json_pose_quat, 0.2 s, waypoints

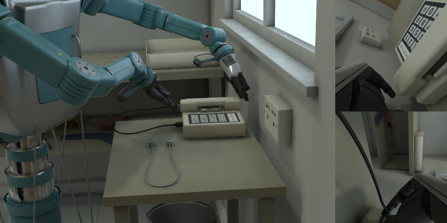R 374 261 68, 62 29 -73, -42 91 1, 1, tips 16 37 124, 16 60 125, 7 45 62. L 578 374 80, 35 18 -92, -56 83 -6, 16, tips 15 -25 125, 15 -69 126, 6 -44 74. Base. Camera 991 -1257 511, -37 89 -27, 93 37 -4
{"right": {"position": [0.374, 0.261, 0.068], "rotation": [0.360, -0.198, 0.908, 0.081], "gripper": 0.001, "thumb": [0.016, 0.037, 0.124], "index": [0.016, 0.060, 0.125], "middle": [0.007, 0.045, 0.062]}, "left": {"position": [0.578, 0.374, 0.080], "rotation": [0.199, -0.292, 0.935, 0.031], "gripper": 0.016, "thumb": [0.015, -0.025, 0.125], "index": [0.015, -0.069, 0.126], "middle": [0.006, -0.044, 0.074]}, "base": [0.000, 0.000, 0.000]}

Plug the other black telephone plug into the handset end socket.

{"right": {"position": [0.375, 0.261, 0.068], "gripper": 0.000, "thumb": [0.016, 0.050, 0.120], "index": [0.018, 0.049, 0.121], "middle": [0.007, 0.045, 0.063]}, "left": {"position": [0.578, 0.374, 0.067], "rotation": [0.200, -0.293, 0.934, 0.032], "index": [0.015, -0.068, 0.126]}}
